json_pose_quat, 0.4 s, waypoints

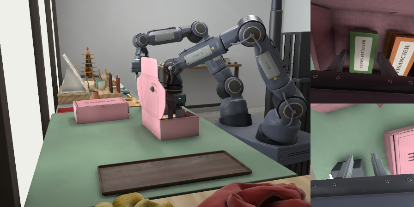R 497 -302 150, 0 9 -100, 98 -18 -2, 40. L 469 8 46, 0 0 -100, -3 -100 0, 68. Base. Camera 952 1089 377, -34 -92 -21, -94 35 -2
{"right": {"position": [0.497, -0.302, 0.150], "rotation": [0.035, -0.766, -0.641, -0.028], "gripper": 0.040}, "left": {"position": [0.469, 0.008, 0.046], "rotation": [0.000, -1.000, 0.014, 0.002], "gripper": 0.068}, "base": [0.000, 0.000, 0.000]}

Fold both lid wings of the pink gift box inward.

{"left": {"position": [0.468, 0.024, 0.131], "rotation": [0.000, -0.998, 0.056, 0.001], "gripper": 0.040}}
